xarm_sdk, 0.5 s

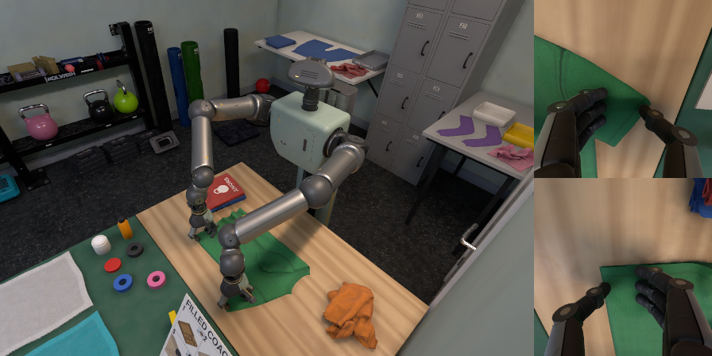R 600 -59 820, 0 0 -100, -100 4 0, 34, tips 0 -27 145, 23 25 147, 0 25 146, -23 25 147. L 689 240 820, -1 -1 -100, 100 -4 -1, 46, tips 0 32 145, 23 -31 147, 0 -31 147, -23 -31 147. Base. Camera 994 647 1824, -55 -51 -66, -70 71 3
right.set_servo_cartesian([599.6, -59.1, 819.7, 179.9, -0.1, -92.3])
right.set_gripper_position(230)
right.move_thumb(0.0, -27.0, 145.3)
right.move_index(23.0, 25.3, 146.9)
right.move_middle(0.0, 24.8, 146.2)
right.move_ring(-23.0, 25.2, 146.6)
left.set_servo_cartesian([689.2, 239.5, 819.6, -179.7, 0.6, 87.7])
left.set_gripper_position(307)
left.move_thumb(0.0, 32.1, 145.1)
left.move_index(23.0, -30.6, 146.7)
left.move_middle(0.0, -31.2, 146.8)
left.move_ring(-23.0, -31.2, 146.5)
base.move(0.0, 0.0, 0.0)

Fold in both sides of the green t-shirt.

right.set_servo_cartesian([598.9, -59.6, 816.3, 179.9, -0.1, -92.4])
right.set_gripper_position(231)
right.move_thumb(0.0, -26.9, 145.4)
right.move_index(23.0, 24.4, 146.4)
right.move_middle(0.0, 24.7, 145.9)
right.move_ring(-23.0, 24.8, 147.2)
left.set_servo_cartesian([688.9, 240.1, 816.7, -179.6, 0.6, 87.7])
left.set_gripper_position(313)
left.move_thumb(0.0, 33.2, 145.0)
left.move_index(23.0, -30.9, 146.8)
left.move_middle(0.0, -31.0, 147.0)
left.move_ring(-23.0, -31.0, 147.3)
